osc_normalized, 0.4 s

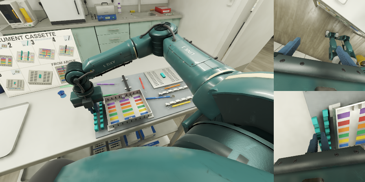R 440 -53 44, 0 0 -100, -29 -96 0, 11. L 289 404 329, 0 0 -100, 0 -100 0, 110. Base. Head -35 46. Camera 95 -47 465, 57 -40 -72, -58 -81 0

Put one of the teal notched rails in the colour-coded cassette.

[-0.035, -0.128, 0.233, -0.003, 0.018, 0.000, 1.00, 0.000, 0.000, 0.000, 0.000, 0.000, 0.000, -1.00, 0.000, 0.000, 0.000, 0.000, 0.000]
